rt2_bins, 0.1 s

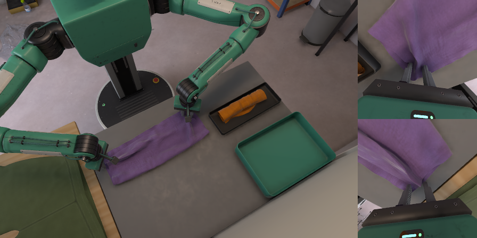R 505 -275 778, -1 0 -100, 76 -65 -1, 32. L 484 142 774, 0 0 -100, -64 -77 0, 28. Base. Camera 899 -113 1767, -38 19 -91, 49 87 -2

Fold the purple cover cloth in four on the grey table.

0 127 128 130 127 129 128 125 127 128 129 129 128 128 125 128 128 128
